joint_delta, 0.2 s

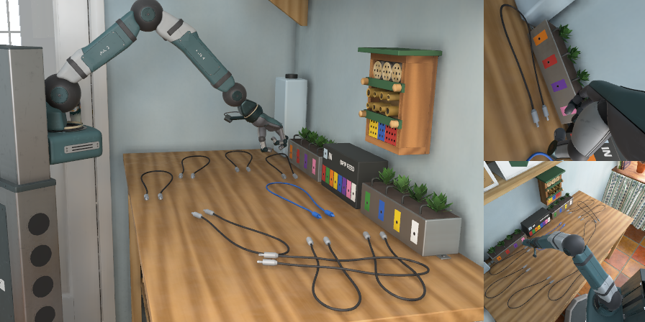R joints 33 42 96 -3 -27, 612 -366 92, 2 -33 -94, 97 -21 9, 17, tips 17 25 106, 17 69 108, 6 43 74. Torso joints 649. Base. Camera -799 -1538 479, 71 67 -22, 69 -73 2

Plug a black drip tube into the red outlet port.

R497571411504386499t500500500i500500500m500500500 B500500500
